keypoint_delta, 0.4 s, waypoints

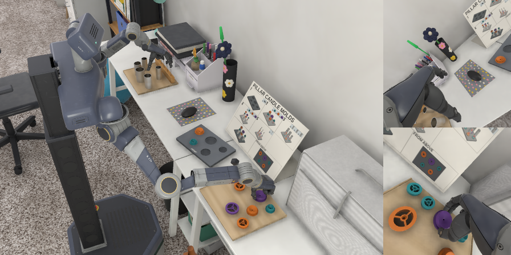R 280 1292 1077, 0 100 0, 85 0 53, 44, tips 15 15 124, 24 74 125, 6 74 125, -10 41 66, -21 39 60. L -177 1037 1707, 0 100 0, -94 0 -35, 96, tips 15 12 123, 23 -106 124, 6 -106 125, -10 -40 66, -22 -39 60. Base. Camera 1323, -1 65 76, 100 1 0

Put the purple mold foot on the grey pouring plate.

R500490500515500509485500491t501521496i499491498m500491497r500500495l501502495 L500500500t500500500i499500500m500500500r500500501l501501500 B500500500
